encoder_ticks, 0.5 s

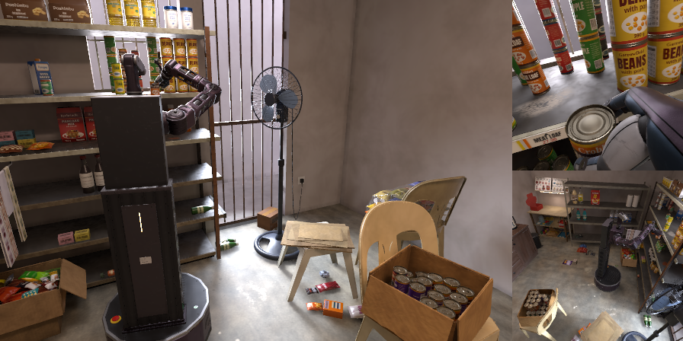R joints 114 41 -72 100 81 -69 101, 537 -34 1298, 23 75 -62, 96 -28 0, 46, tips 13 12 104, 19 72 107, 5 71 106, -9 36 47, -18 36 42. Torso joints 643. Base. Camera -1337 -241 1348, 93 -19 -30, -20 -98 -1
3349,2510,1224,3181,2964,1265,3198,46,13,12,104,19,72,107,5,71,106,-9,36,47,-18,36,42,643,0,0,2048

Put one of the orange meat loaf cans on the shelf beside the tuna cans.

3377,2316,1193,2931,2947,1287,3150,31,14,39,98,20,70,108,5,48,99,-9,36,47,-18,36,42,644,0,0,2048
